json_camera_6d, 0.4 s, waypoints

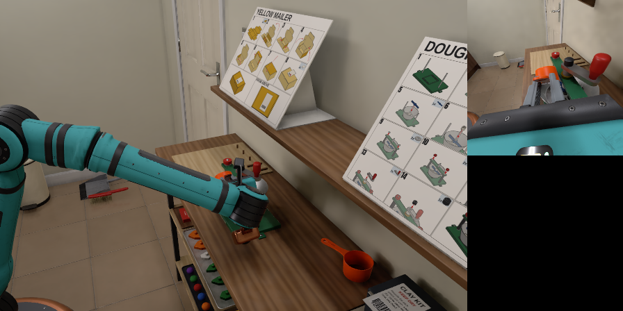R -18 72 1103, -23 -22 95, 95 -26 17, 18. Base. Camera 722, -2 -89 -45
{"arm": {"position": [-0.018, 0.072, 1.103], "rotation": [-0.210, -0.939, -0.272, 0.950, -0.262, 0.170], "gripper": 0.018}, "base": [0.000, 0.000, 0.000]}

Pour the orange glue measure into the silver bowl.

{"arm": {"position": [-0.020, 0.067, 1.105], "rotation": [-0.238, -0.949, -0.207, 0.946, -0.275, 0.173], "gripper": 0.000}, "base": [0.000, 0.000, 0.000]}
